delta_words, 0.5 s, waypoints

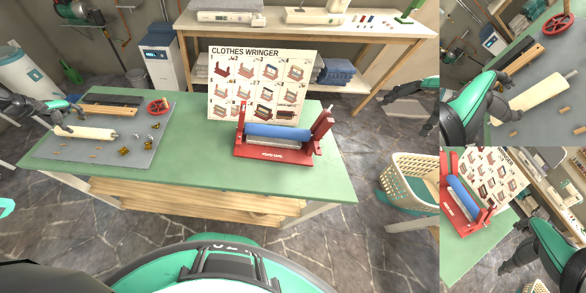R 479 295 304, -1 100 0, -26 0 97, 96, tips 15 -12 123, 21 106 124, 4 106 125, -13 107 122, -28 104 102. L -584 459 443, 0 100 0, -12 0 -99, 61, tips 15 -9 124, 23 -85 125, 6 -85 125, -10 -40 66, -21 -39 59. Base. Head 6 50. Camera 547, -1 82 58, 100 1 0

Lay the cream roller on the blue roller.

Rt500500500r500500500 L right 1 down 37 near 2 tipaway 0 open 1t500501500l501500500
